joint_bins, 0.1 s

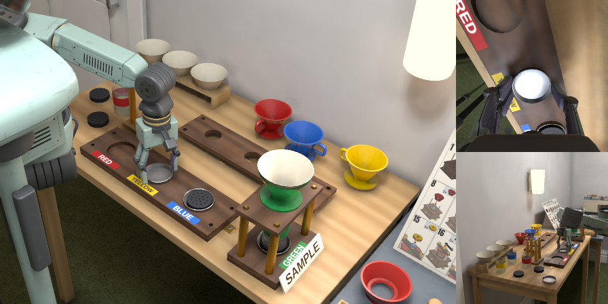R joints -70 108 82 144 73 80 36, 506 -24 40, 0 0 -100, 94 -34 0, 70. Torso joints 602. Base. Camera -180 -765 906, 62 48 -62, 65 -76 6

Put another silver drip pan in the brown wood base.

128 128 128 128 128 128 128 182 128 128 128 128
